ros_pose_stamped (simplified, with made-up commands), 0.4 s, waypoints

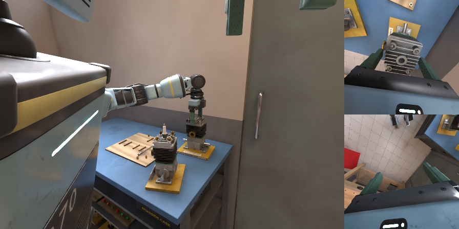R 358 -75 533, 0 0 -100, 0 100 0, 110. L 473 576 187, -1 1 -100, 61 79 0, 96. Base. Camera 236 -255 489, 12 95 -30, 99 -14 -4
right_pose: {position: {x: 0.3577, y: -0.0746, z: 0.5334}, orientation: {x: 0.000, y: -1.000, z: 0.000, w: 0.000}}
right_gripper: {position: 0.1100}
left_pose: {position: {x: 0.4732, y: 0.5762, z: 0.1869}, orientation: {x: -0.321, y: -0.947, z: -0.004, w: 0.007}}
left_gripper: {position: 0.0959}
base: {forward: 0.0000, left: 0.0000, turn_left: 0.000}

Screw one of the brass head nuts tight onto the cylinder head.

right_pose: {position: {x: 0.3578, y: -0.0747, z: 0.5334}, orientation: {x: 0.000, y: -1.000, z: 0.000, w: 0.000}}
left_pose: {position: {x: 0.4596, y: 0.5878, z: 0.2538}, orientation: {x: -0.236, y: -0.972, z: -0.003, w: 0.007}}
left_gripper: {position: 0.0559}
base: {forward: -0.0001, left: 0.0000, turn_left: 0.000}
